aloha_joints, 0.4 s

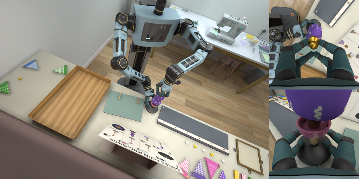R joints 59 12 -123 83 -23 -70 -147, 513 11 41, 92 21 -34, 22 -97 0, 59, tips 19 -38 131, 19 38 131, -19 37 131, -19 -38 131. L joints 94 8 -92 70 -86 90 65, 516 -8 267, 1 1 -100, 100 5 1, 21, tips 18 18 131, 19 -20 131, -19 -7 127, -19 5 127. Torso joints 777. Base. Camera 865 -350 937, -49 21 -85, 14 98 16
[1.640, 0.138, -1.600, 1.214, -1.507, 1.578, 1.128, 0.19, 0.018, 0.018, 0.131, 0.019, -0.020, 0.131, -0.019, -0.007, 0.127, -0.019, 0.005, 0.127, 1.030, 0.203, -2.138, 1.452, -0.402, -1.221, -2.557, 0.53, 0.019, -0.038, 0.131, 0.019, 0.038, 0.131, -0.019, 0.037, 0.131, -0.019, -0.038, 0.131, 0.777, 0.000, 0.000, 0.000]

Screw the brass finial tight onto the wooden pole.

[1.631, 0.200, -1.583, 1.327, -1.521, 1.589, 0.134, 0.06, 0.018, 0.005, 0.126, 0.019, -0.002, 0.124, -0.019, -0.002, 0.124, -0.019, 0.000, 0.124, 1.019, 0.194, -2.141, 1.426, -0.392, -1.204, -2.554, 0.53, 0.019, -0.038, 0.131, 0.019, 0.038, 0.131, -0.019, 0.028, 0.130, -0.019, -0.028, 0.131, 0.776, 0.000, 0.000, 0.000]
